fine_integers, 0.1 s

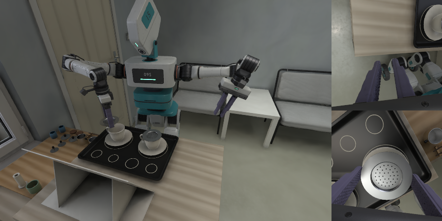R 440 -153 934, 0 0 -100, -77 -63 0, 103. L 401 427 1004, 0 -34 -94, 0 -94 34, 24. Base. Camera 1139 301 1438, -85 -16 -50, -17 98 -3
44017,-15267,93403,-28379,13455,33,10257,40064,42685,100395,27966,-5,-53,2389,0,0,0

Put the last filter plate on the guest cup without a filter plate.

43010,-14186,91503,-28384,13458,23,9257,40037,42669,100413,27966,-4,-52,2389,-8,1,2
